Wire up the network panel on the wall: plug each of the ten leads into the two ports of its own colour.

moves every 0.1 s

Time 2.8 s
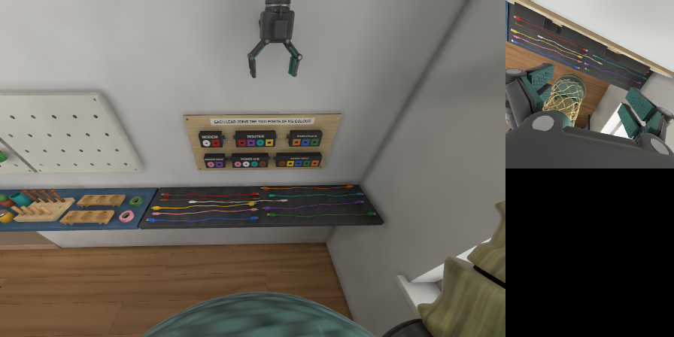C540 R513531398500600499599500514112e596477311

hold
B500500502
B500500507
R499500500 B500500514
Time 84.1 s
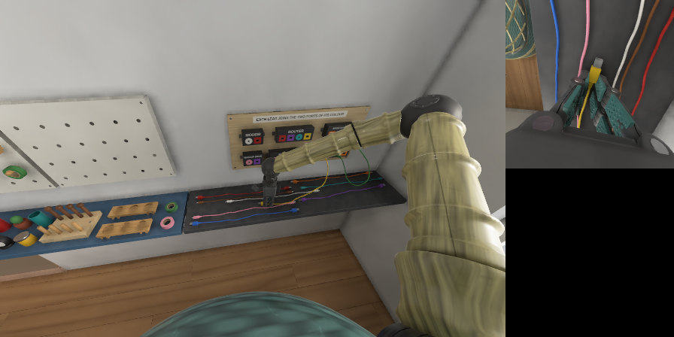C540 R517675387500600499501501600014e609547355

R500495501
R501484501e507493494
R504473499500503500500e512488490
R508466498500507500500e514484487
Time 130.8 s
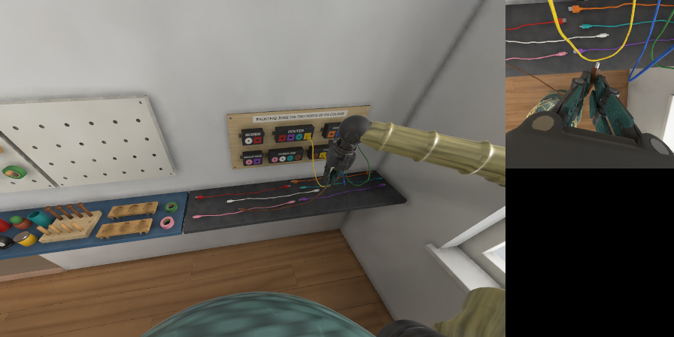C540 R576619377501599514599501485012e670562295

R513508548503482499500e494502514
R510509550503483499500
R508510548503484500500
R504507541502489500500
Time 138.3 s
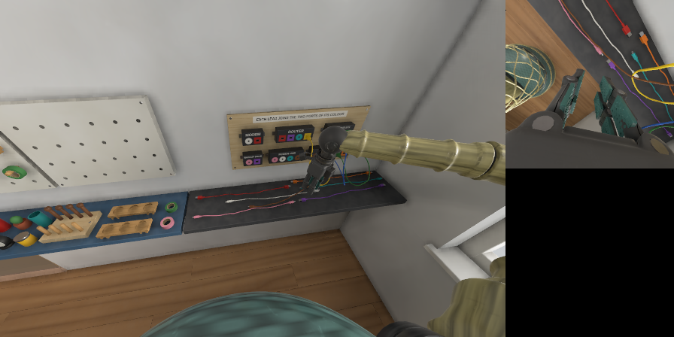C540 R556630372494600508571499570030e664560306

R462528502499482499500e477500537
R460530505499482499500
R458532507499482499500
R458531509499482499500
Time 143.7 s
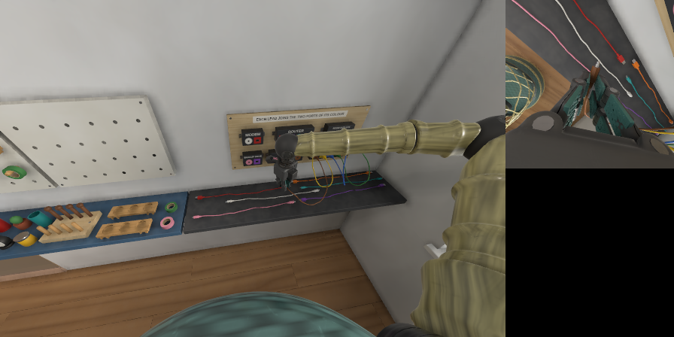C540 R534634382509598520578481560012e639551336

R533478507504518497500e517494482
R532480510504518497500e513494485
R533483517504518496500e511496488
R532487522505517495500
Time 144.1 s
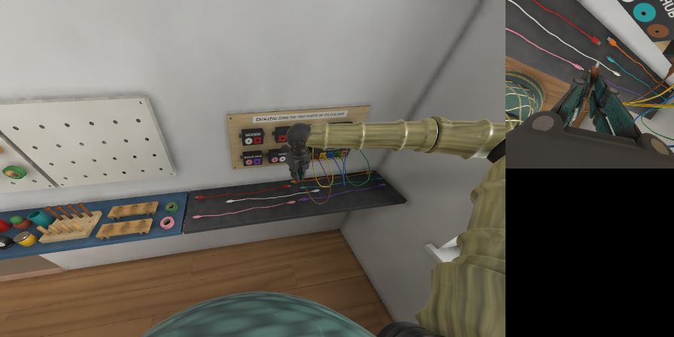C540 R548626388519596522590474536012e645550329

R527492526505517495500
R521496529505516495500
R513500530504511496500
R506501528502505497500e490501511
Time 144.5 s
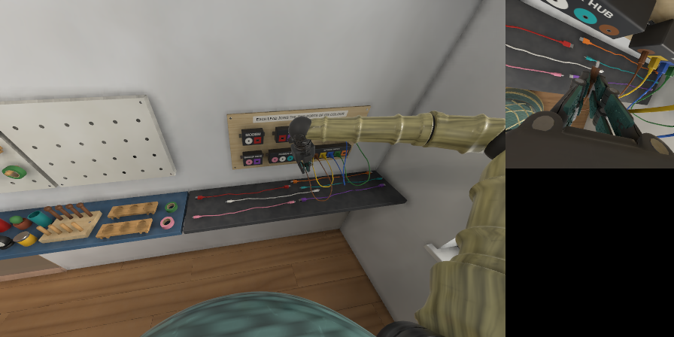C540 R556624400529593523593467516012e644547329

R501502525
R499503521
R498501513501500500500
hold
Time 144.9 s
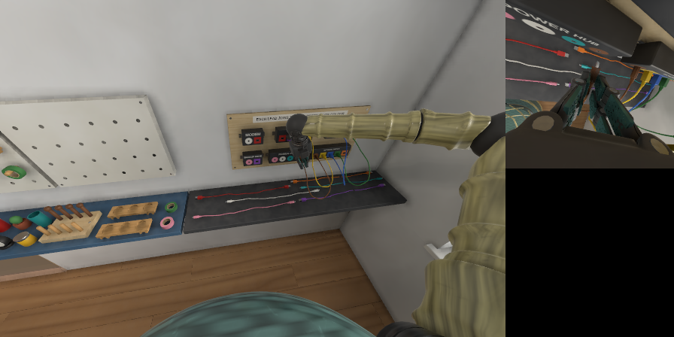C540 R556625407530593523593466515012e640548333

hold
R499500499
hold
R500500500
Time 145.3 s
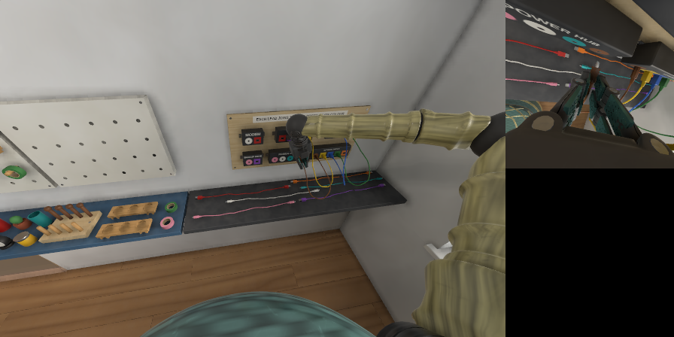C540 R556626407530592523593466515012e640548333

hold
hold
R499504504
R499507509500500499500
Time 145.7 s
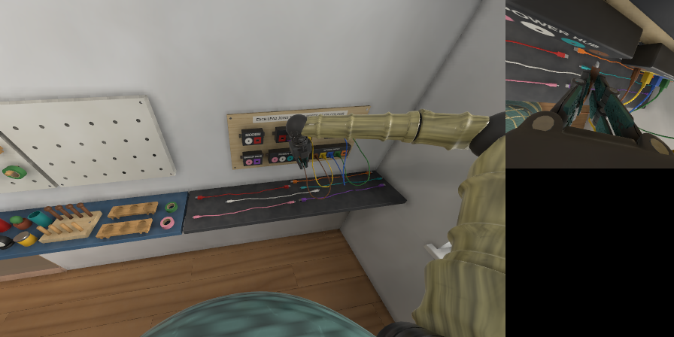C540 R556627409530592523593466515012e640548334

R500508510
R500507509
R499503505
R499499503
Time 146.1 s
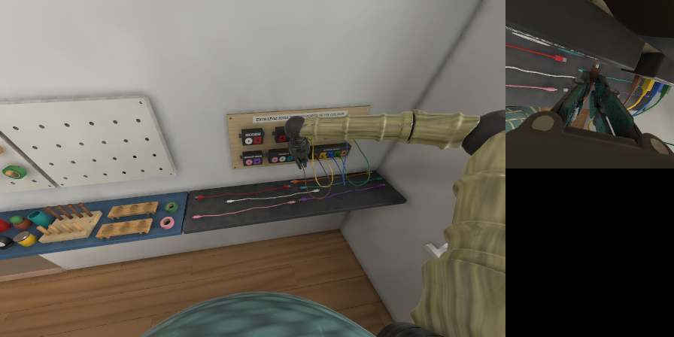C540 R556629412531592523593465515012e638548336

R497494503e498501502
R496490503
R496492503
R497494504
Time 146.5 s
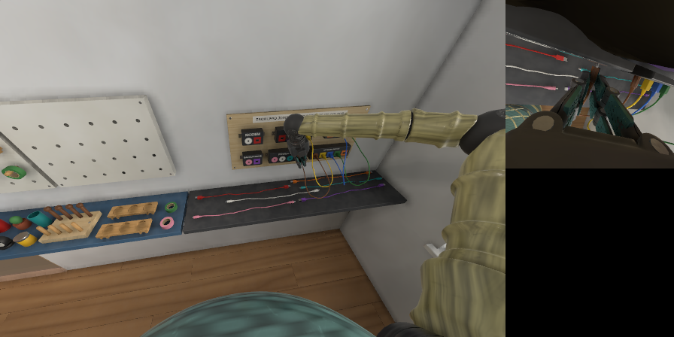C540 R556628412531593521593465515012e636549337

R498496503
hold
hold
R498496503
R497496505
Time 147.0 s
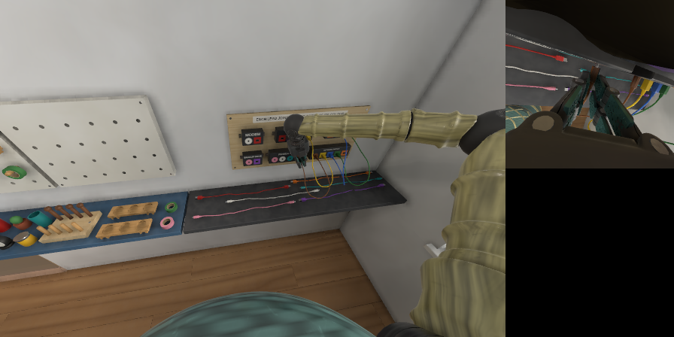C540 R556628412531593521593465515012e636549337

R496495508
R495494510
R495494510
R497497508
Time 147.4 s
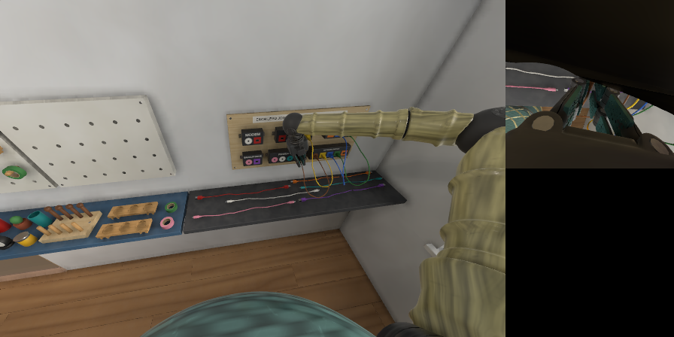C540 R555627414531593521593465515012e635548338

R499501507
hold
hold
hold
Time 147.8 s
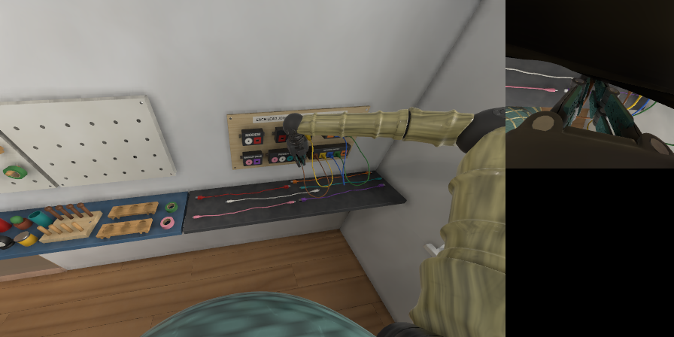C540 R555628414531592522593465515012e635548338

R498500502
R499500498
R500500497
hold
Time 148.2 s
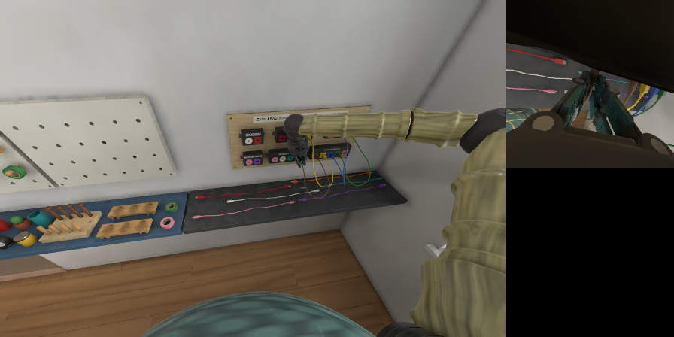C540 R555628413531592524593465515012e636548336

hold
R499499503
R499500507e498503503
R499500504e500503501
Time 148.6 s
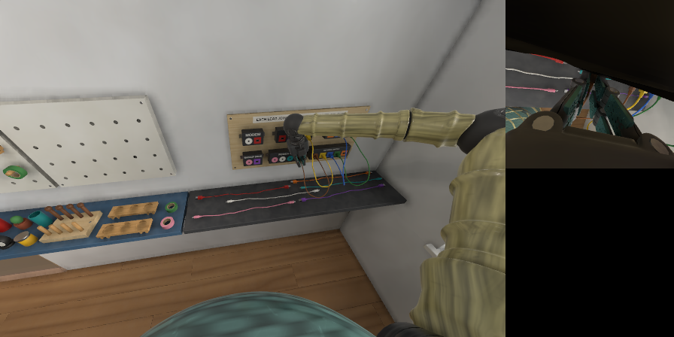C540 R555628414531592522593465515012e636548338

R500500500501500500518e503502498
R500500499
R499500499
R499499499
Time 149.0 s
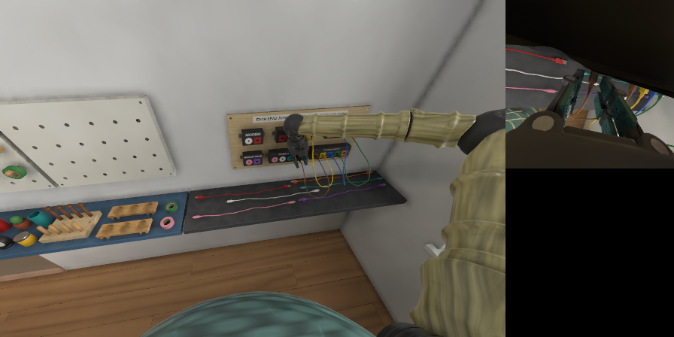C540 R555628413531592523593465515030e636549337

hold
hold
R497492495
R493484490
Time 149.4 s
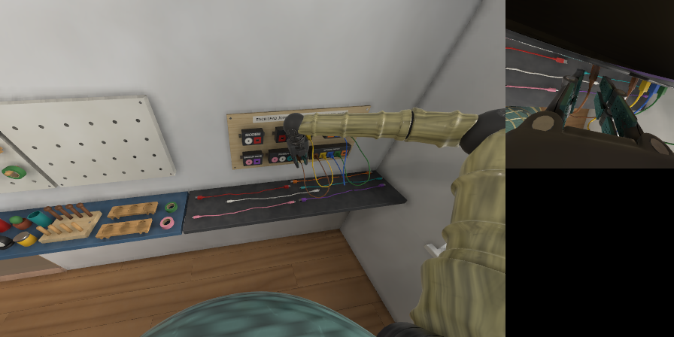C540 R554626412531592523593465515030e636548336

R487483486500504501500
R482488486499509502500
R477495486498514503500e488497510
R474499486498517504500e485500513
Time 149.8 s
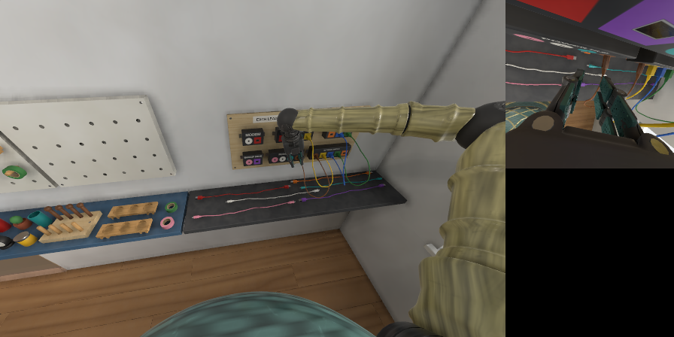C540 R547622406531594517595469501030e633545338

R473503485498518505500e484500513
R474505484498518505500e485501512
R478509483497517505500e488504510
R481513483498517505500e492507508
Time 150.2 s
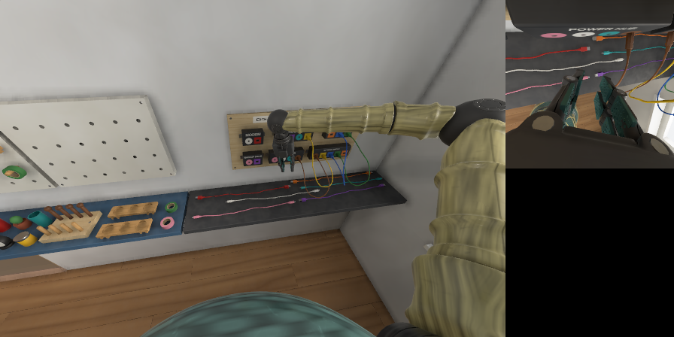C540 R536625399527596507594475476030e627546343

R486516485499518504500
R491517487500518503500
R494517487500518503500
R495518487500518504500e502510501
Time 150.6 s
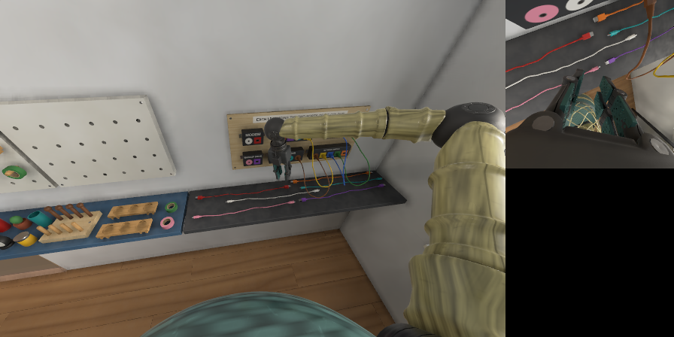C540 R532632393524597500585479451030e626548345

R497521487501518503500e505513500
R499523487501518503500e506514499
R500524487501518503500e507513498
R501524487500518503500e509514497
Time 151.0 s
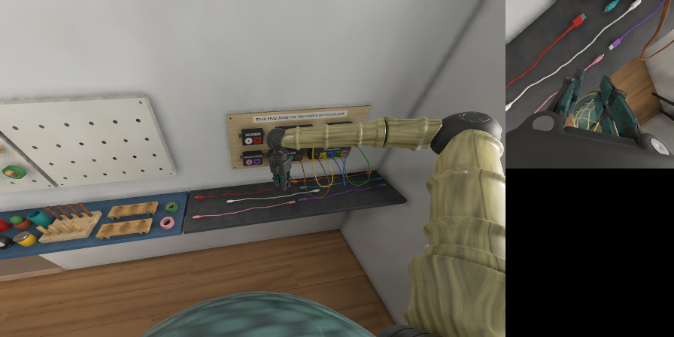C540 R532642387519598495569484430030e628554345

R501524488500518503500
R503523490501518503500
R504522493501518503500
R505521495501518504503
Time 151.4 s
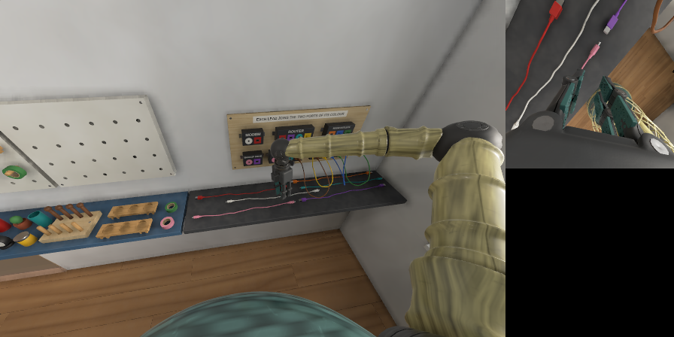C540 R533651384514599492551486415030e631559344

R507523497502517504500e515516491
R511524499504516504505e518517488
R515525504505516505500e519516486
R517523508506515506500e521515483
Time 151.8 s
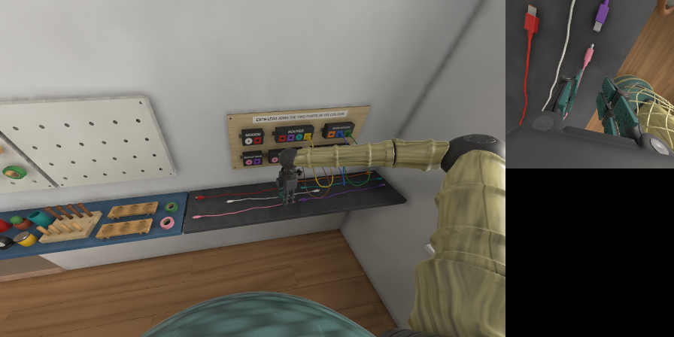C540 R539663384504600496526495404038e638566339

R515517510505512505500
R511511508504508503500
R505504505
R501501501501501500503
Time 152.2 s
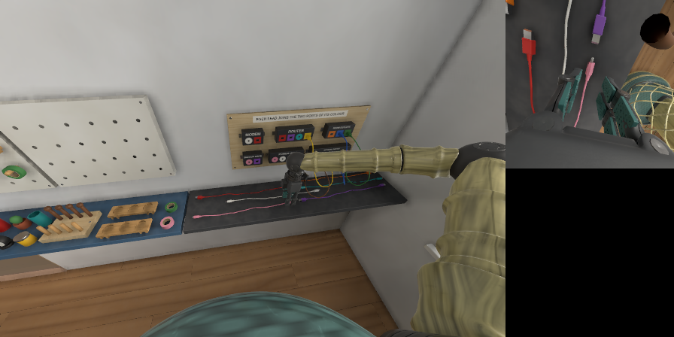C540 R543667387500600500516500401038e643569335

hold
hold
hold
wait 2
R499508503500498500481
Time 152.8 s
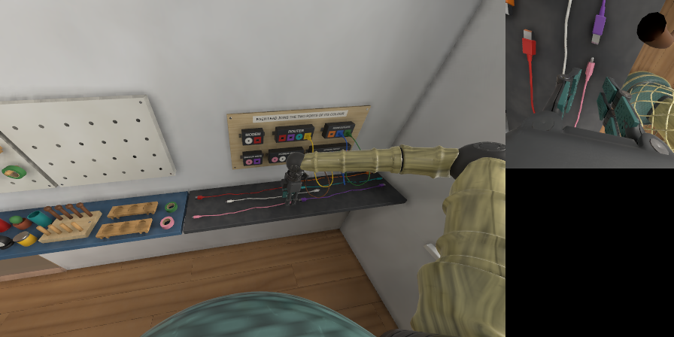C540 R543667387500600500516500401041e643569335

R500516505500496500500
R500519504
R500517502
R500510500
